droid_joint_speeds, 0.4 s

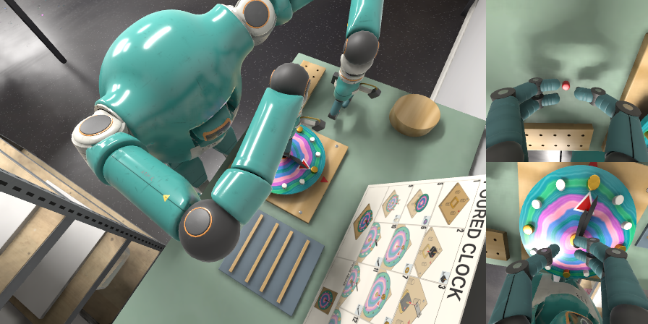R joints 126 30 -71 112 -77 90 -5, 324 78 937, -1 2 -100, 43 -90 -2, 21, tips 0 -20 146, 12 19 147, -12 19 147. L joints 84 100 -56 138 -82 81 -19, 353 292 867, -1 0 -100, 16 -99 0, 19, tips 0 19 129, 12 -17 131, -12 -17 130. Torso joints 387. Base. Camera 531 -219 1594, -35 25 -90, 74 67 -10

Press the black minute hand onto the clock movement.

[-0.03, -0.01, -0.03, 0.01, -0.04, -0.02, 0.01, 0.83, 0.000, 0.000, 0.000, 0.000, 0.000, 0.000, 0.000, 0.000, 0.000, 0.00, 0.00, 0.00, 0.00, 0.00, 0.00, 0.00, 0.85, 0.000, 0.000, 0.000, 0.000, 0.000, 0.000, 0.000, 0.000, 0.000, 0.000, 0.000, 0.000, 0.000]
